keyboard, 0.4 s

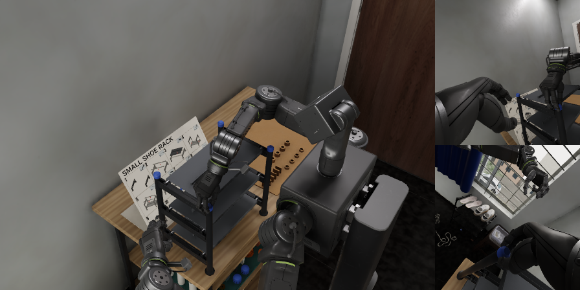R -23 1051 890, 0 100 -2, -66 -1 -75, 16, tips 12 26 104, 21 54 105, 6 54 105, -8 36 47, -18 35 42. L -132 972 726, 27 66 70, 50 52 -69, 31, tips 8 -18 104, 18 -61 105, 4 -62 105, -8 -34 56, -18 -33 50. Base. Camera 1407, 0 67 74, 100 0 0

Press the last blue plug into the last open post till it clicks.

R> r3 x15 thumb -2 -6 3 index 0 3 1 middle 0 3 1 L> x1
